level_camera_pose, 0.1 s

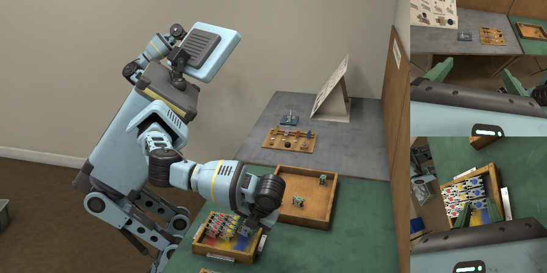R 113 740 1090, -22 84 49, 87 40 -28, 35. L 3 489 2208, 71 56 -43, -53 1 -85, 110. Base. Camera 791, 0 38 92, 100 1 0
R528685522478584549587540472035 L501622802571556457447501415110 B500500500

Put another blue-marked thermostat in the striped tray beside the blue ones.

R528687523478584549587540471025
